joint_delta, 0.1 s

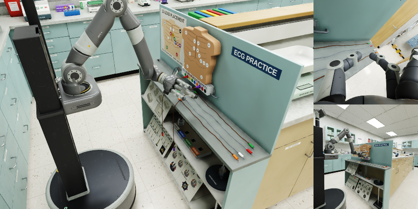R joints 5 34 -4 129 73 -73 63, 604 -278 923, 54 -79 -28, -59 -59 55, 21, tips 0 -23 176, 30 124 157, 0 21 178, -30 125 156. Torso joints 681. Base. Camera 4 -1159 1580, 33 76 -56, 91 -42 -2

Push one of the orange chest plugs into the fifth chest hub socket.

R531509487461524548504500t500500500i500500500m500500500r500500500 B500500500
